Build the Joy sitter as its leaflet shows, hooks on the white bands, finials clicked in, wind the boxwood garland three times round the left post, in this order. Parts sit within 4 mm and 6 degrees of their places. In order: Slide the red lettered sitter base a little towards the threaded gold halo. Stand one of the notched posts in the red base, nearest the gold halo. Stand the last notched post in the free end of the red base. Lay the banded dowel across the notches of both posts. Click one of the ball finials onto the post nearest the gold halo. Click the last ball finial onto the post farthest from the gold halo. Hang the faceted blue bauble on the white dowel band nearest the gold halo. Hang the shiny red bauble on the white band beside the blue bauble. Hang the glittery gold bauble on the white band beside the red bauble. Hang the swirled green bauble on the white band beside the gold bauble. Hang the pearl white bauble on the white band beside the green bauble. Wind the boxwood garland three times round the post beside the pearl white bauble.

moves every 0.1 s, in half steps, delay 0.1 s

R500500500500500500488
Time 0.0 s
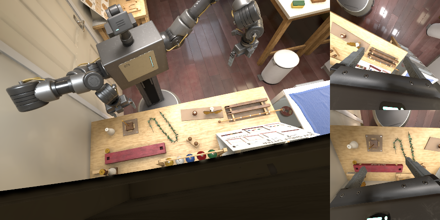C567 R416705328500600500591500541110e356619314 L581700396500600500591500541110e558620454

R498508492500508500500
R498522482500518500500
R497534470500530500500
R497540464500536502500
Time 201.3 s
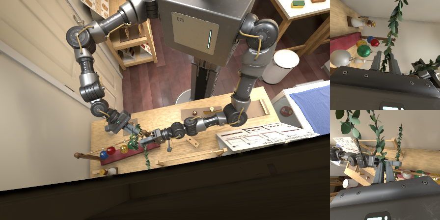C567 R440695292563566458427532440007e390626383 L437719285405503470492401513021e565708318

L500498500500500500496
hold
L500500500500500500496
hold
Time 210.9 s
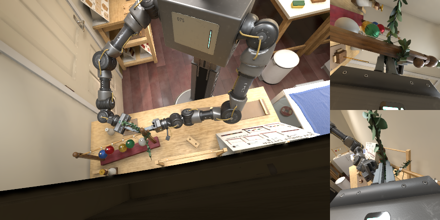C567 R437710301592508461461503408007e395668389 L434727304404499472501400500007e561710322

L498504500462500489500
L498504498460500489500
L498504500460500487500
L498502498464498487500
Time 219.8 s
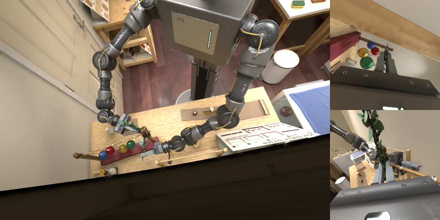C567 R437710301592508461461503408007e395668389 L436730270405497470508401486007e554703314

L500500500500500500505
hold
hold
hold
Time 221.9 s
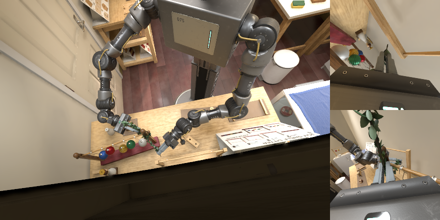C567 R437710301592508461461503408007e395668389 L461732273428516432539428442007e571716331

L547502529525494531500
L535500535525498531500
L525496541523504531500
L515496548521510531500
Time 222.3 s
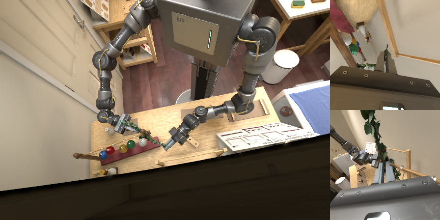C567 R437710301592508461461503408007e395668389 L469732279427513433553450432007e581720338

L511498554519514530500
L505496560519518528500e538498509
L498494566521522527500
R500500500500502502500 L486496574523524523500
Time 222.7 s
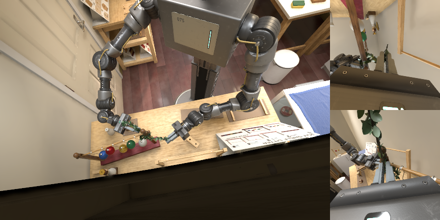C567 R437710301592508461461503408007e395668389 L471731290418506443554471421007e589721342

R502502502500506502500 L476498577522524519500
R502502504502516504500 L464496577520522514500
R504504506504528504500 L454498571518518510500
R506504508504536506500 L446498563514516506500
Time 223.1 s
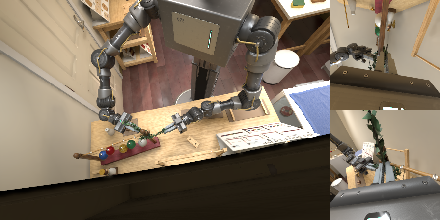C567 R438711301588510454454503411007e393667392 L466731305410503457543490410007e591721344

R510506510504538506500 L441500551508514502500
R512506510504538506500 L435500536504512502500
R516506510504540506500 L427500524502512500500
R518506512504540508500e483498542 L424502512500510500500
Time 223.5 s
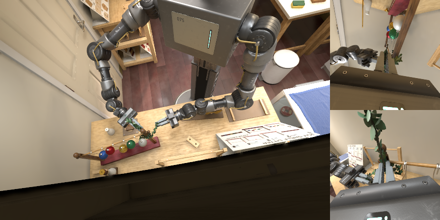C567 R440712303573515433432503427007e386665403 L454731315406503466534497406007e583722346

R522504513504540508500 L422502500500508498500
R528506507504538506500 L433506476496502494500
R532506501504534504500 L445510455488498490500
R528504497502526504500 L461510447478494487500
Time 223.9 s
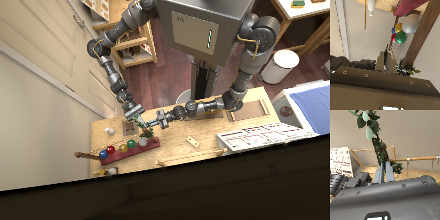C567 R445713304551520416415501448007e384666410 L439732313405505469531494405007e569721343

R520502496502518502500 L477508453470492485500
L489506468466494483500
R504500500 L494504484462496485500e487490478
L496502494462498485500e490492482
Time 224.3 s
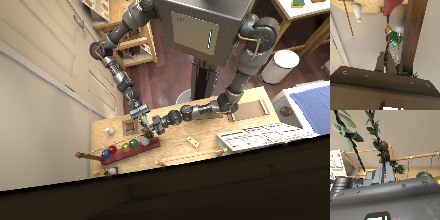C567 R448713304542521412409500458007e385670410 L434733305407507464533471410007e561718339

R502500500 L498500494462500487500
L498500496462500487500
L498502496462500487500
L498500498462500487500
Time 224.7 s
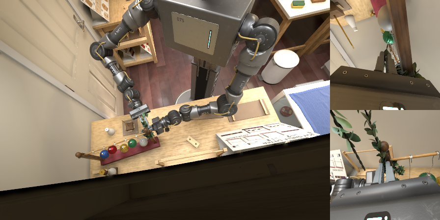C567 R448713304542521412410500457007e385670410 L433734304408506462529445421007e559717335

L498500498462500487500
L500500498462500485500
L500498498462498485500
L500498496462498487500
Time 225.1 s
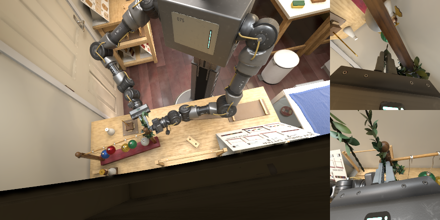C567 R448713304542521412410500457007e385670410 L433734303408504460523424439007e558715333

L500500498462498487500
L500500498462498485500
L500498496462498485500
L500498496464498485500
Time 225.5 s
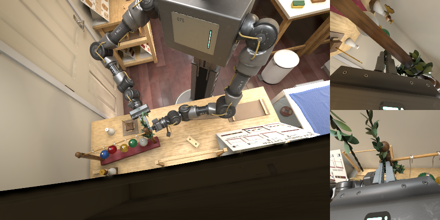C567 R448713304542521412410500457007e385670410 L433734302409502458516409462007e557714332

L500500496462496485500
L500500498462496485500
L500498498462496487500
L500498498462496487500
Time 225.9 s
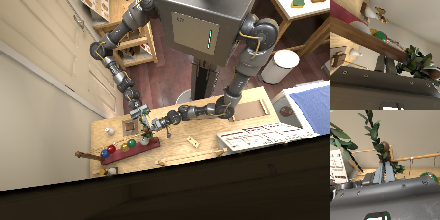C567 R448713304542521412410500457007e385670410 L434734302410500456506401487007e555713331

L500500498462496485500
L500500498466496485500
L500500498472496487500
L500498498482498494500
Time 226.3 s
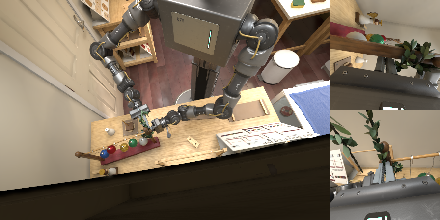C567 R448713304542521412410500457007e385670410 L434733301411497454497401512007e553713330

hold
hold
hold
hold
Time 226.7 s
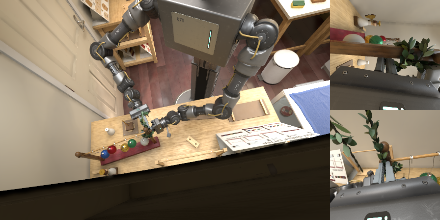C567 R448713304542521412410500457007e385670410 L434733301412496453495402517007e553712330

hold
hold
hold
hold
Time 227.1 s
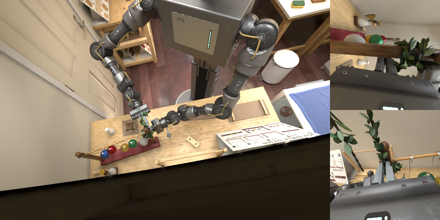C567 R448713304542521412410500457007e385670410 L434733301412496453495402517007e553712330

hold
hold
hold
hold
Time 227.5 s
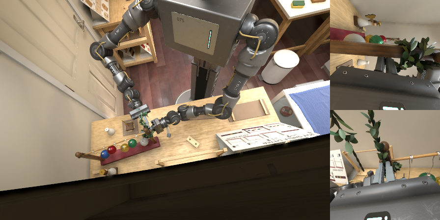C567 R448713304542521412410500457007e385670410 L434733301412496453495402517007e553712330

hold
L502500500500500500515
hold
hold
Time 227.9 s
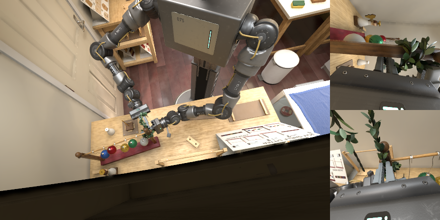C567 R448713304542521412410500457007e385670410 L434733301412496453495402517015e553712330

hold
hold
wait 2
L510500506502508496500
L526500513506520494500e547486451
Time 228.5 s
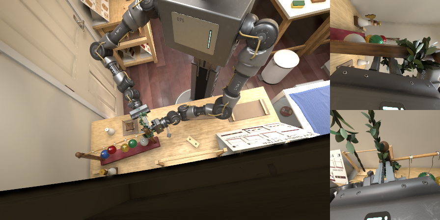C567 R448713304542521412410500457007e385670410 L434733301411497454495401517022e553712330

L548500517514526496500e574482438
L561502523522524499500
L565500526528516503500
L557496523534508509500
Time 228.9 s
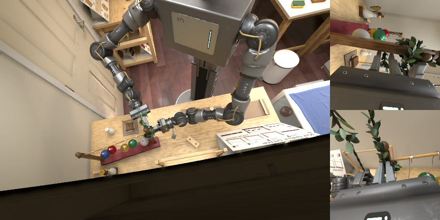C567 R448713303542521412410500457007e385670410 L443734305405503468494400506022e565710320

L546492521536502513500
L540492519538500513500
R498502500 L536488515536498513500
R498502500498496500500 L534486515536498513500
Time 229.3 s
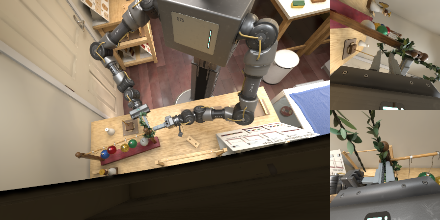C567 R448713304542521412410500457007e385670410 L453732309405504470502402481022e577711320

R496504500498492498500 L532480517538498511500
R492508500498490498500 L530474519538500511500
R488510500496486498500 L526470517538498513500
R488512500496484496500 L524468517536498513500
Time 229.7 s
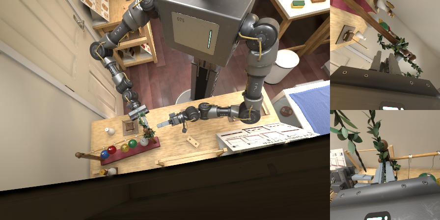C567 R447715304548519414413500451007e385670410 L460727312405504470511412453022e587712322

R486512500496482496500 L522468517536498511500
R486514500496480496500 L520468514536500511500
R486514498496478496500 L516470514538500513500e516498500
R488514498496480496500 L512472512538498513500
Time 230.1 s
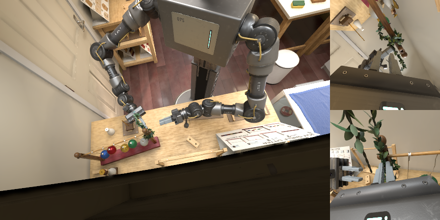C567 R444717303558515420419501441007e386670409 L463721315405504471517426435022e591712323

R490512496498478498500 L508474512538498513500
R490512496498478498500 L506474510536498513500
R490512494498476498500 L506476510536498511500
R492514492498474496500 L506476510536500511500
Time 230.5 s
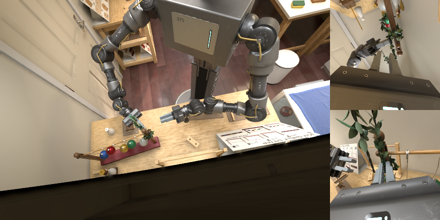C567 R442719303571512430430501429007e388671405 L465716318405503470524447418022e593712325

R490512490498472498500 L506476510536500511500
R490514490498470498500 L504476508538498513500
R492512490498472498500 L502478508534498511500
R494510492498474498500 L500482508528498509500
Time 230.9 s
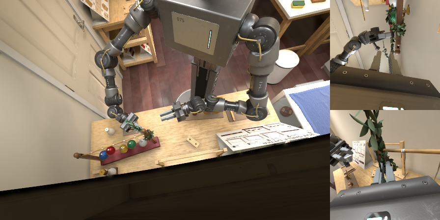C567 R440722301583510445445501416007e393673397 L466711319405504470528472408022e594713326

R496506496500484498500 L500488506518500506500
hold
hold
hold
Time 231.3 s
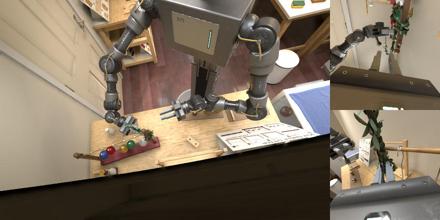C567 R439723300588509453453502412007e399676390 L466709320405503470529483406022e594713327

hold
hold
hold
hold
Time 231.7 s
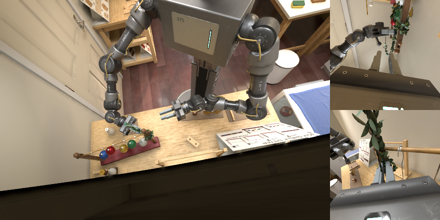C567 R439723300588509453453502412007e399676390 L466709320405503470529483406022e594713327

hold
hold
hold
L496498498502498498503
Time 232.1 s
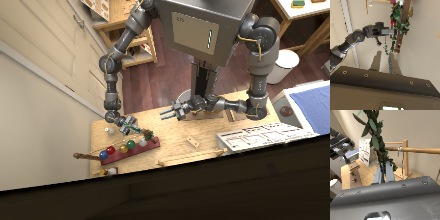C567 R439723300588509453453502412007e399676390 L466709320405503470529483406022e594713327

L472488491508494494500
L444476483514488490500e426508496
L423470476518482486500e396508500
L417470476522480485500
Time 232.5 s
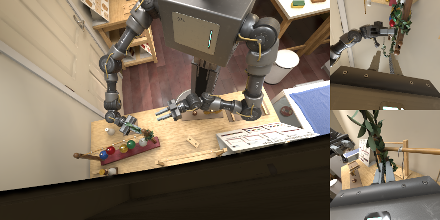C567 R440723300588509453453502412007e399676390 L459706318407510466533488406025e587714327

L417468476522480483500
L421466476522482483500
L421466476522482483500
L423472474520482484500
